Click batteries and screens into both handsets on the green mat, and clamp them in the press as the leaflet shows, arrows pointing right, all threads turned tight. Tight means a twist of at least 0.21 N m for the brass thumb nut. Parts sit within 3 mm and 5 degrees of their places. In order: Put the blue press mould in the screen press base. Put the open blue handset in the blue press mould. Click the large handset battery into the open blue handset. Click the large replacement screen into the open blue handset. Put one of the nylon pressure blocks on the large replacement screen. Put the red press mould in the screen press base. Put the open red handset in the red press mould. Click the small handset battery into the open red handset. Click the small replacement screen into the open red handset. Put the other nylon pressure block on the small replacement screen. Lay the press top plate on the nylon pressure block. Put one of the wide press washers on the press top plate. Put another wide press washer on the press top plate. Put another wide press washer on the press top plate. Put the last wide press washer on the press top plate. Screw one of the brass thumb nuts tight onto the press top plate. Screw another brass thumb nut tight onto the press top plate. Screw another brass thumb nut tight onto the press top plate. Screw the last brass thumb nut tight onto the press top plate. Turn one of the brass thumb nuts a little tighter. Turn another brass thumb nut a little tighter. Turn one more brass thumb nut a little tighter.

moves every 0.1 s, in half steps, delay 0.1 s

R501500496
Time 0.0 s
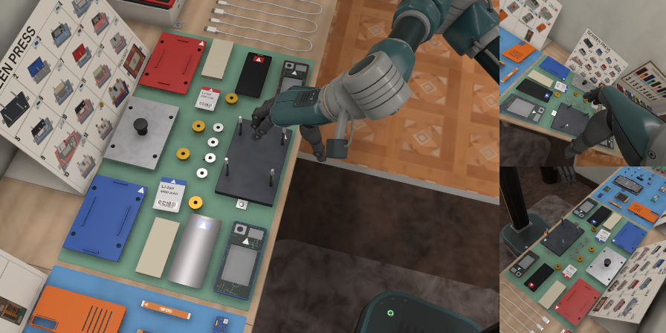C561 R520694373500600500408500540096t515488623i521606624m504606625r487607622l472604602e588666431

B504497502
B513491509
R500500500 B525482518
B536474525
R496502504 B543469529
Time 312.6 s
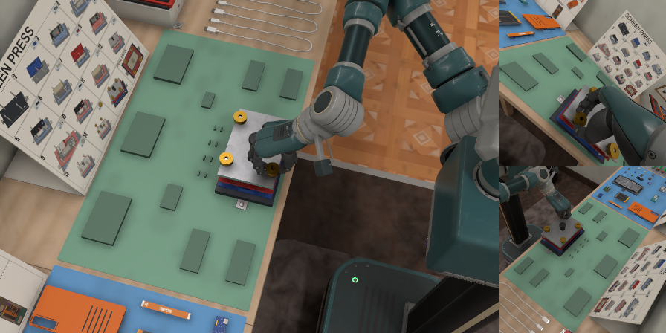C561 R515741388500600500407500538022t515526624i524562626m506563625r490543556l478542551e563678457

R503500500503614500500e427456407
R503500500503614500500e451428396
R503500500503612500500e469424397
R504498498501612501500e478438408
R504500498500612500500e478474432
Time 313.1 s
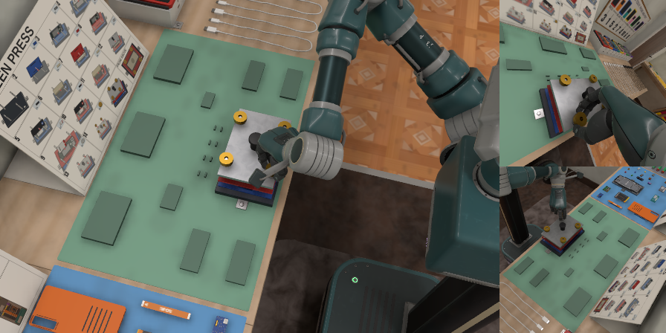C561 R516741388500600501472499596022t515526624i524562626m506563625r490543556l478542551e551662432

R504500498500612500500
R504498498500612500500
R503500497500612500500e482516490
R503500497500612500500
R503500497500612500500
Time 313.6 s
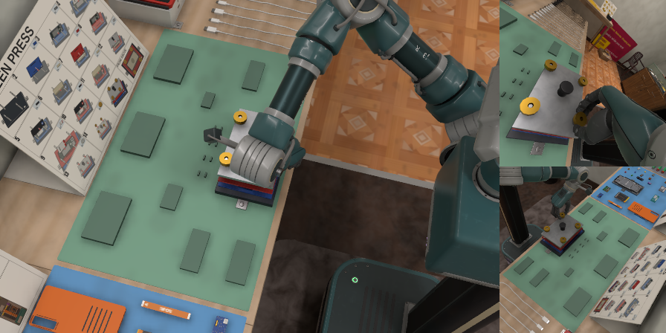C561 R516741388500600501573499568022t514526624i524562626m506563625r490543556l478542551e547664426

R503500497500612500500
R503500497500610500500
R501500496501610501500
R501500496501612501500
R501500496499612501500e545510570
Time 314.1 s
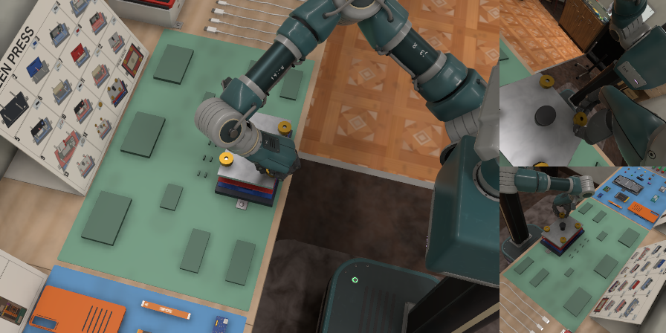C561 R517742388500600502597500475022t514526624i524562626m506563625r490543556l478542551e551667437

R500500497499612501500e555514579
R500500497499612501500e564516582
R500500497501612501500t501510498e572510576
R500500497501610501500t501511497e579506568
R500500497500610503500e580506561
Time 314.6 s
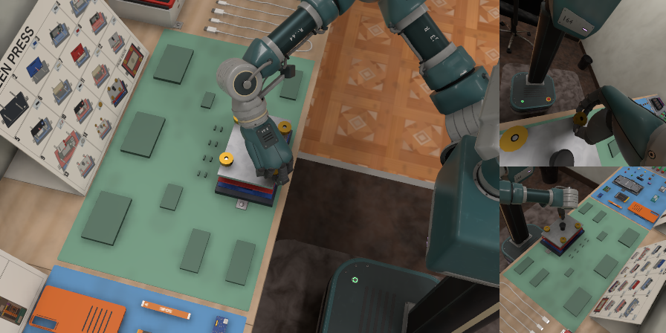C561 R517742388501600502540501409022t515526624i524562626m506563625r490543556l478542551e567669455

R499500499500612503500e579498550
R499500499500612503500
R500500497499606501500
R500498497500570503500
R501498499501530501500
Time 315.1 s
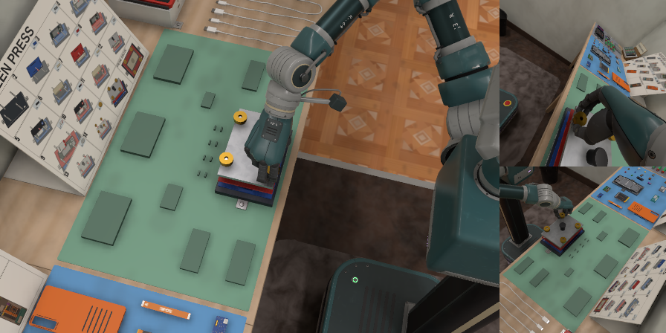C561 R516742387501600500448501414022t515526624i524562626m506563625r490543556l478542551e583657456

hold
Rt501510498i499496499m500494498
Rt501507499i499498499m500496499
R500500500500502500500t500502500i500499500m500498500
R501500501500506500500t500499500i500500499m499500500
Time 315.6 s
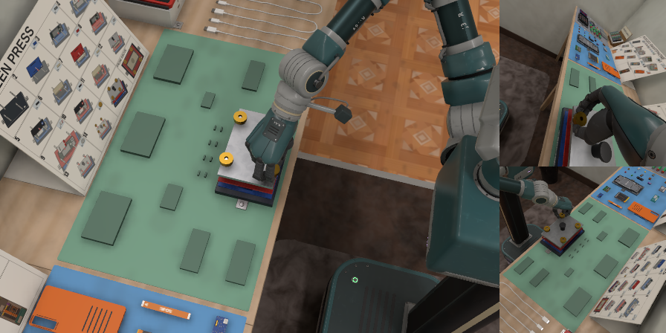C561 R516742387500600501443501418023t515525624i524563626m506563625r490543556l478542551e583655455

R501500501501508501500i500501500m500501500
R501500499501502501500t500498500i500501500m500502500
R503500497501464499500t500497500i500502500m500502499
R503500497501420499500t500495500i499505500m500506500r500500501l500500501
R500500503500394500500t500495500i499509499m500507500r500498504l501498503
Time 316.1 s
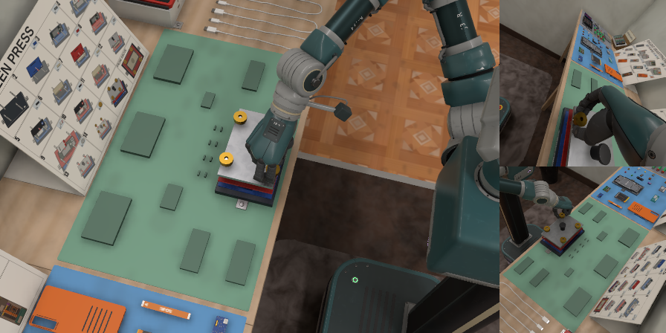C561 R516742388500600502462502407030t515522624i524566626m506567625r490543556l478542551e581664460

R501500499500386500500t500497500r500499503l501498505
R503498494500384500500t500501500r500498506l500499503e419548476
R504498493499384499500i500501500l500499502
R503498494499384499500t500501500r500500504l500500502
R503500497501386499500r500500502
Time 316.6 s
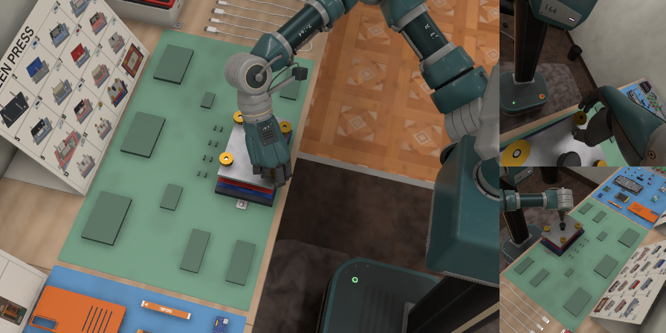C561 R516742388499600501559501419037t515521624i523573625m506573625r490541563l478539556e561677455

R503500497501386499500r500500502
R503500497501386499500l500500502e436506431
R503500497501384499500r500500502
R501498496503384500500e458484433
R501500496501386499500l501500501e475450426
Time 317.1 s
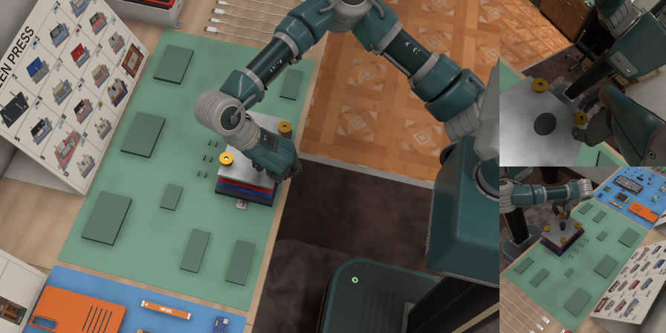C561 R516742388500600500600500507037t515521624i523573625m506573625r490541566l478540558e546678439

R503498497503386500500e492428425
R504498498503386500500e504430436
R503498500501386499500e510444456
R501498499501386499500
R501498499500386500500e517478505
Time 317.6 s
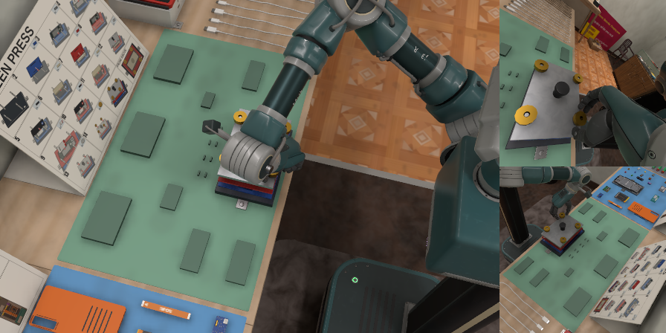C561 R516741388500600501546499589037t515521624i523573625m506573625r490541566l479540559e547663426

R500500497500386500500
R501500499500388500500e530486535
R503500497500388500500
R503498497500386500500
R500498497500386500500
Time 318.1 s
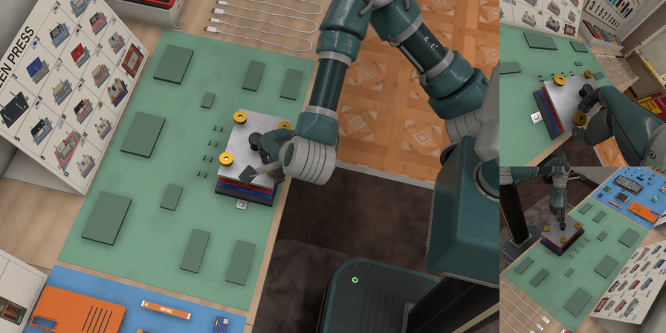C561 R516741388500600501440499580037t515521624i523573625m506573625r490541566l479540559e555661437

R500500497499388499500
R501500499499388499500
R501500499499388501500
R501500499499392501500
R501500496497398500500e574550570
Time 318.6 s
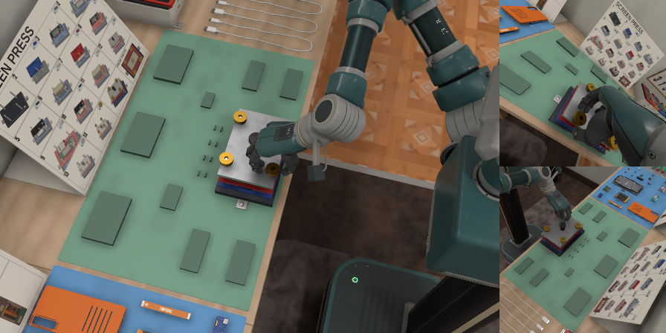C561 R516741388500600502400500495037t515521624i523573625m506573625r490541566l479540559e573672461

R500498497497426500500
R499498499499464501500
hold
hold
hold
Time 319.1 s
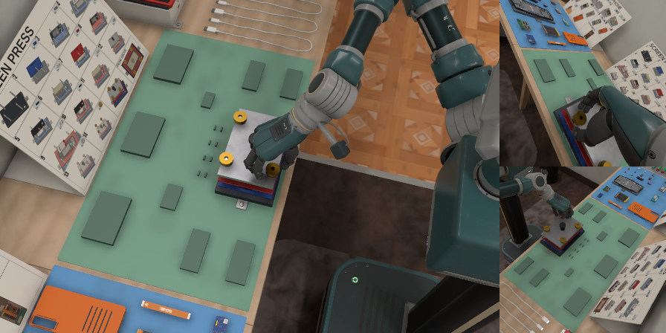C561 R516741388500600501405500470037t515521624i523573625m506573625r490541566l479540559e579676466

R500500497499504499500t500506500i500494500m500495500
Rt500510500i500490500
R500500497500504500500t500507500i500495500m500495500
R500498497501504501500t500499500i500495500m500495500
R500498497501504501500m500495500
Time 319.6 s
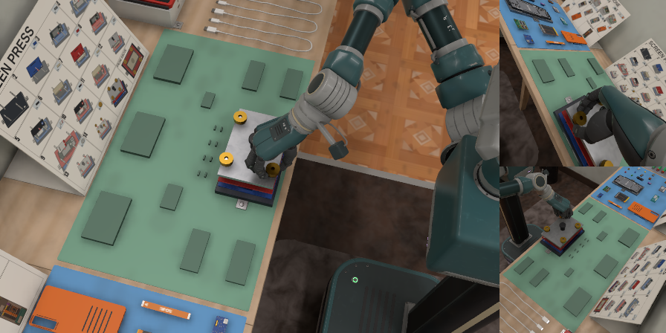C561 R516741388500600501404500473027t515525625i523566625m506567625r490541566l479540559e579675466

R500500497500512500500t502519495i499491498m500493497r500500499l500500499
R501500499500546500500t504537486i498484494m499486493r500500497l500500497e472494483
R503500497501582499500t506549475i497477490m499481489
R500500497503602500500t506545477m499481490r500500497
R499500499503610500500t505543479r499500497l501501498e421452415
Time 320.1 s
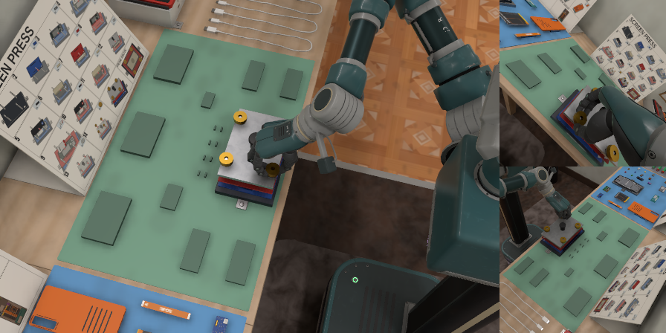C561 R516742388500600500405500531020t514528624i525562625m506564624r491541563l479540556e569671457

R500498500501612501500t506539482i496481492m499483492l501501498
R500498500503614500500t506534486i496485494m499486494r500500497l500501498
R503500500503612500500t507527490i496489496m500490496r500501497l500500498e439484415
R503500500503612500500t506521494i497492498m500493498l500500498e452482419
R504500501503612500500t506517495i498494498m500495498r500501497l500501498e470466419
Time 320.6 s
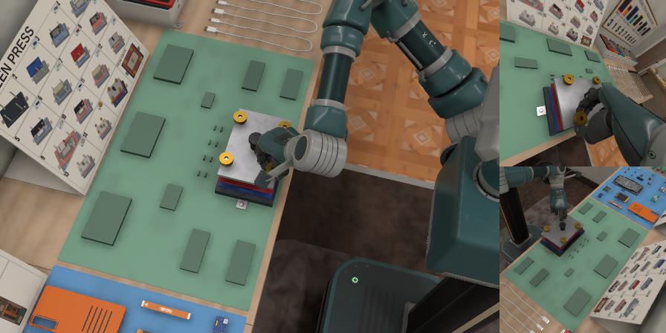C561 R516742388500600500464500593021t514528624i524563625m506564624r490541559l479541553e552664436

R503500500503614500500t504515496l500501498e477472430
R503500500501614501500t503514497i499493498r500501498
R503500500500612500500t503517495i499491497m500493497
R503500500499612499500t504525492i498487496m500489496
R503500497500612500500t504528490i498487495
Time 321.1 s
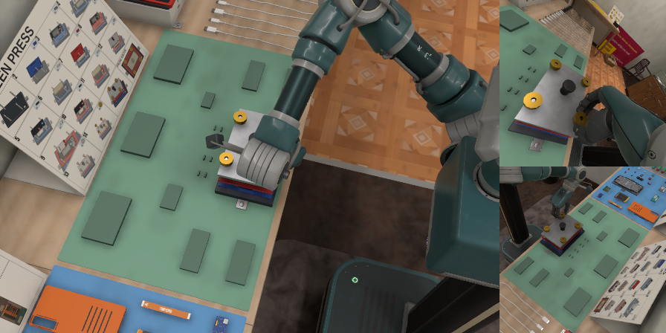C561 R516742388499600501559500581021t515527624i524563625m506564624r490542556l478542551e547663426

R503500497500612500500t505530489i497485495m499487495
R503500497500612500500t505529490r499501499
R503500497499612499500t504526491i498487495m499489495
R503500497499612501500i498487496m500490496e525506547
R503500497499612501500t504525492
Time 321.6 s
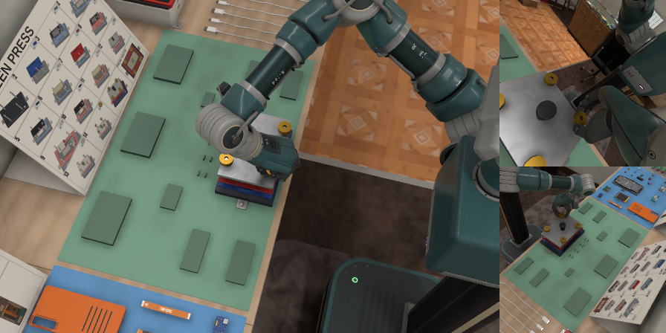C561 R517742388500600501600500495021t515527624i524562625m506563624r489543556l478542551e549666434

R501500496499612501500t504524492i498488496e542508567
R501500496497612500500e551520581
R500500497497612500500t503522493i498489496m499492497e562516580
R500500497500610500500t502521494i498490497e569516576
R500500497500610500500t503520494e575516573
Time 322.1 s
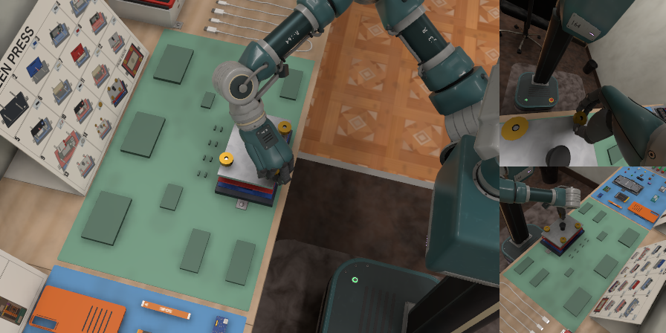C561 R517742388500600501550501413021t515527624i524563625m506564625r489543556l478542551e563669452

R500500497500610500500m500493497e580510564
R500500497499612501500t502515496i499492497m501495498e579490544
R500500497499612501500
R501500496499606501500t502518495i498490497m500493498
R501500496500570500500t503523493i498488496m499490497
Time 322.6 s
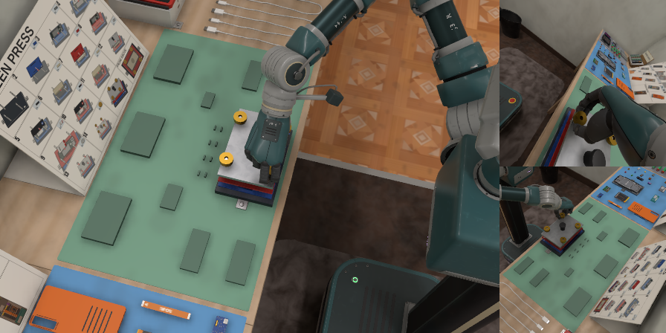C561 R516742388500600501456501410021t515527624i524563625m507564625r489543556l478542551e581660458

R501498496500530500500t504527491i497486496m499489496
R500500497i498487496
Rt504526492i498489496m500490496
Rt503520494i498491497m500493497
R501500499501502501500t501508498i499496499m500497499
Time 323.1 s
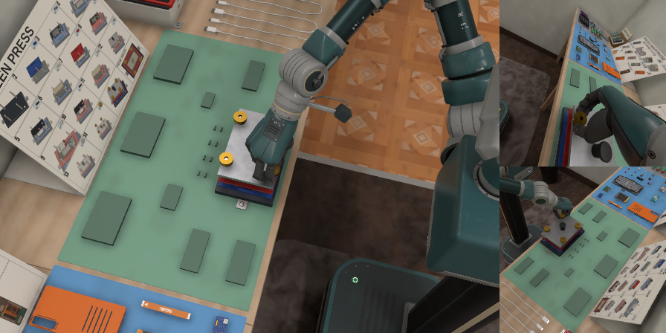C561 R516742388500600501444501417021t515527625i524562625m506564625r489543556l478542551e583655455

R500500500501506501500t500499500i500501500m500501500
R500500500500508500500i500501500
R501500499500504500500t500498500i500501500m500501500
R501500499501464499500t500498500i500502500m500502500
R503500497503420500500t500495500i500506500m500505500r500499501l500500501
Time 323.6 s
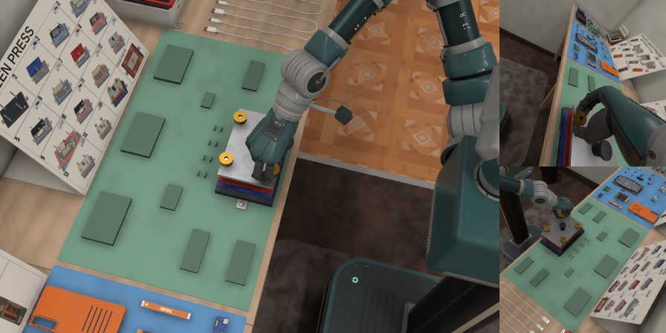C561 R517742387500600502449501414026t515524625i524565626m506566625r489543556l478542551e583657456

R499502501500394500500t500494500i500508500m500507500r500498504
R500500497499386499500t500496500r500499503l501498505
R503498494499386499500t500499500r500499506l500499503e418552477
R503496494499386499500l501498506
R504498496500386500500r500500504
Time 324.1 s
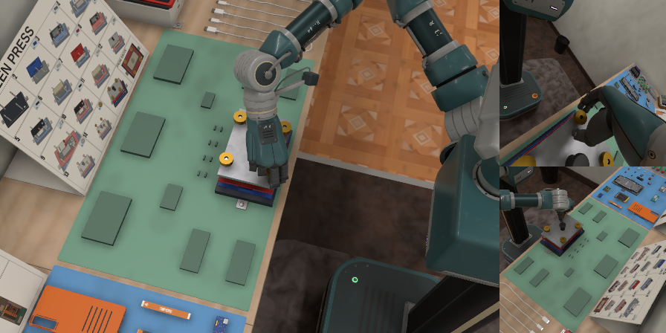C561 R516742388500600501542501409038t514520625i524573626m506573625r490541562l478540556e565675457

R503500497501386499500r500500502l501499504
R503500497501386499500r500500502e427510432
R503500497501384499500
R503498497501384499500
R501498496501386499500r500499501e460486434
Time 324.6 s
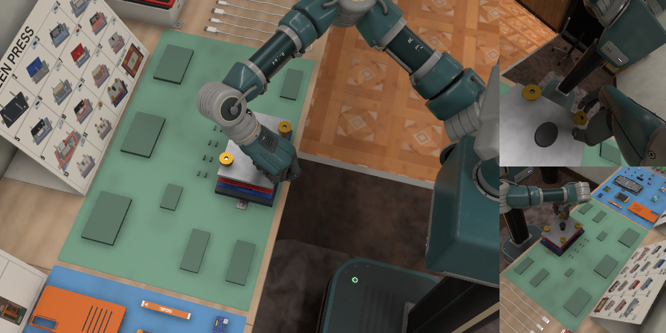C561 R516742388500600500599500488038t515520625i524573626m506573625r490541565l479539559e548678442

R500498497501386499500e475456429
R503498497501386501500e491436430
R503498497501386501500e501440445
R503498500503386500500e507456463
R500500500501388499500e516456474
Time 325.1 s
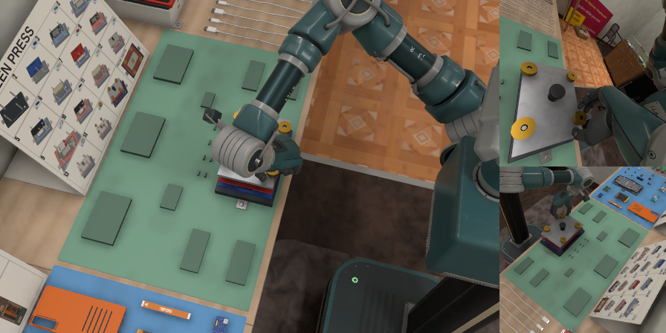C561 R516742388500600501563500578038t515520625i524573626m506573625r490540566l479539560e546666427

R501500499501388499500
R503498497500388500500e525474514
R501498499500386500500
R501498499500386500500
R501500499500388500500
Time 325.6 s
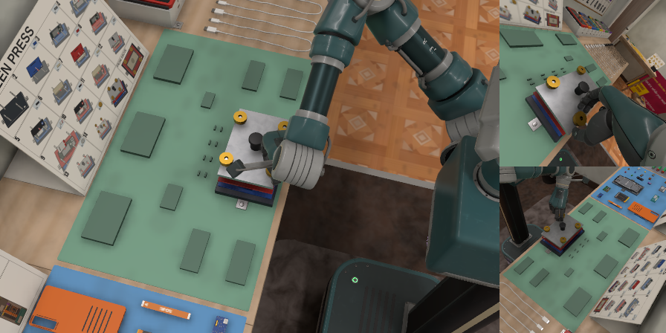C561 R516742388500600501467499594038t515520625i524573626m506573625r490540566l479539560e553660433

R501500496499388499500
R501500496499388499500
R501500499500388500500
R501500499499388501500e583548599
R501500499497392500500
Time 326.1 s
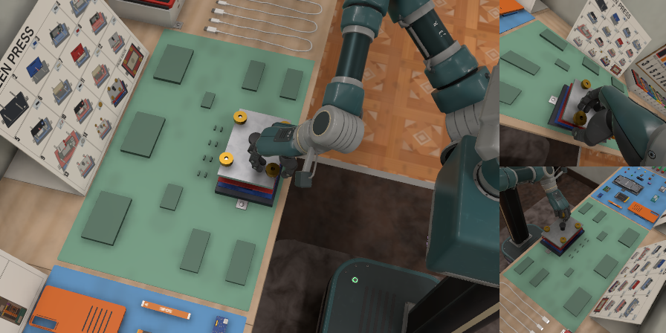C561 R516742388500600501403500523038t515520625i524573626m506573625r490540566l479539560e569668456

R500498497497398500500
R499498499497426503500
R499498499497464503500e528516520
R500500497
hold
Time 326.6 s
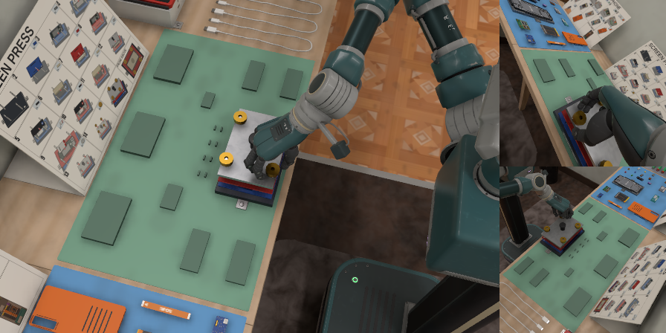C561 R516742388499600501405500470038t515520625i524573626m506573625r490540566l479539560e580675466

hold
hold
R500500497500502500500t500504500i500496500m500497500
R500500497501504499500t500506500i500494500m500491500
R500500497501506499500t500506500i500494500m500495500
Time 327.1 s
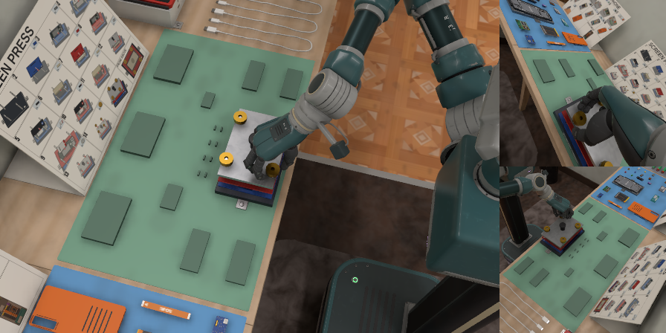C561 R516742388500600501404500472032t515523625i524570626m506570625r490540566l479539560e579675465

Rt500506500i500494500m500495500
R503498497500504500500t501505499i499497499m500499499
R501498499500512500500t502520494i499491497m500492497r500500498l500500498
R500500497500546500500t504535486i498484494m499485493r500500497e468508487
R500500497501584499500t505542480i497480492m499481491l501500497
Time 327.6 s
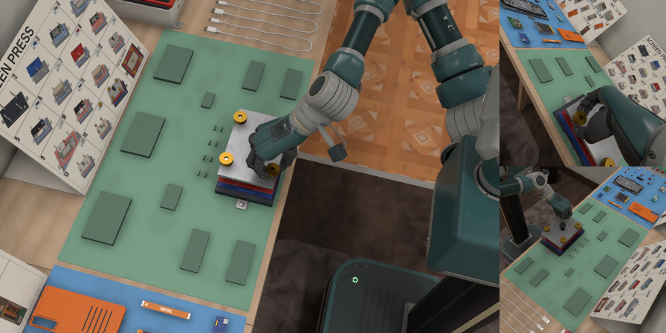C561 R516742388501600500400501495021t515528624i524564625m506564624r490540564l478539558e577674464

R500500497503608500500t506542478i496479491m499481490r500500497l501501497
R499498499504614501500t506543478i496478491m499479490r500500497
R500498500503614503500t505541480i497479492m499480491l501501498e426450403
R499498501501612501500t505538482i498481493m501482492r500501497l500500498e437456403
R501498501503612500500t504534485i498484494m503487494l500500498
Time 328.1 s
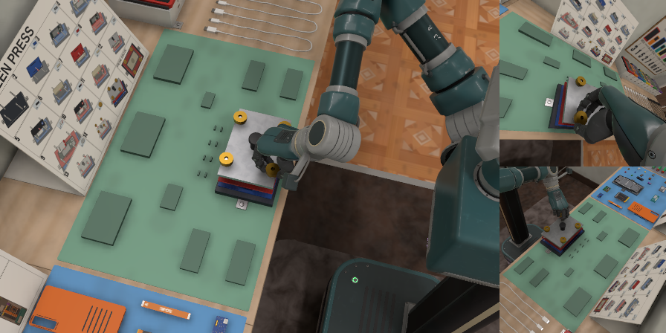C561 R516742387500600500433500574019t514529624i523563625m503561624r490540560l479540555e557665443

R501498501503614500500t503529489i498487496m503490496r500501497l500500498e452488422
R500500500503614500500t503524492i498489497m501491497r500501497l500501498e465484425
R501498501503614500500t503520494i498491498m501493498l500501498e479474430
R503498500501612501500t504517495i498493498m501493498r500501498
R503500500501612501500t505514496i498494498m500495498r500501499l500501499
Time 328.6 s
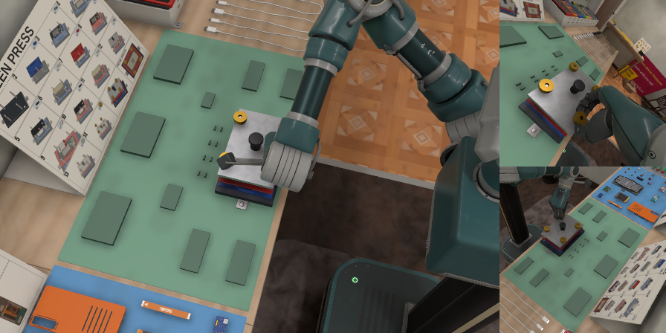C561 R516742387500600501525499597020t512528624i525563625m506564625r490542557l478541551e549661426

R503500500500612500500t505512497i498495498m500495498
R503500500500614500500t504514497i498494498m500494498r500501499
R503500500500614500500t504519494i497491497m500492497
R503500500500612500500t505524492i497489496m500490496
R501500499500612500500
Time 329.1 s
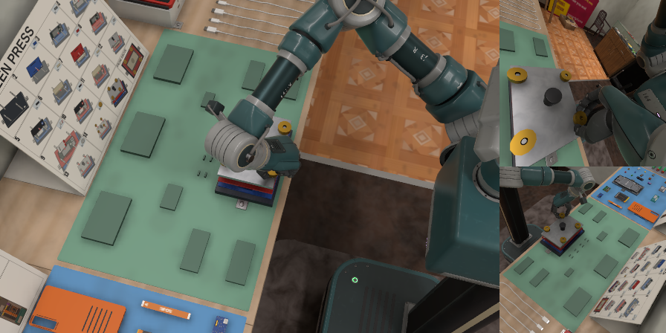C561 R516742388500600501597500523020t513528624i524563625m505563624r490543556l478542551e547665429

R503500497500614500500t505524492i497488496e524502546
R503498497500614500500t505525491m501490496
R503498497499612501500t505526491i497487496e544522580
R503500497497612500500
R501500499497612500500t504525491e563524586
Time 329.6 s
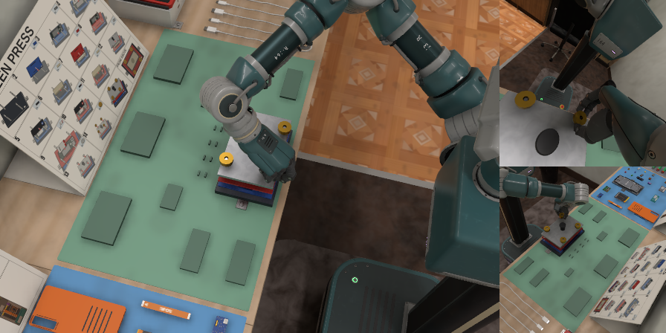C561 R516742388500600501579501438020t514528624i524564625m506563624r490543556l478542551e556668445

R503498497500612500500e572512576
R503500497500614500500t505523492i498488496e579512571
R503500497499614501500e581508562
R503500497499612501500t505522493m500491496
R503500497499612501500
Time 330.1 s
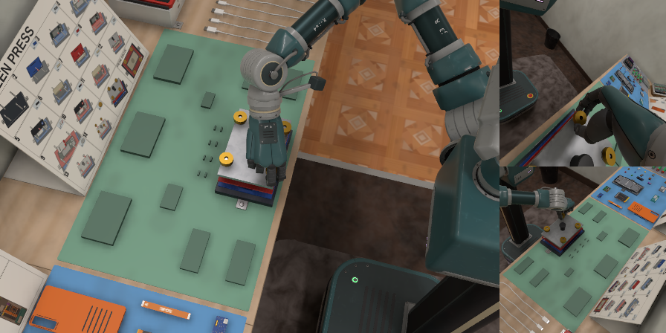C561 R516743388500600502491502400020t514528624i525564625m506563624r490543556l478542551e575668460

R501500496499604501500
R501498496499568501500
hold
R501500496500506500500
hold
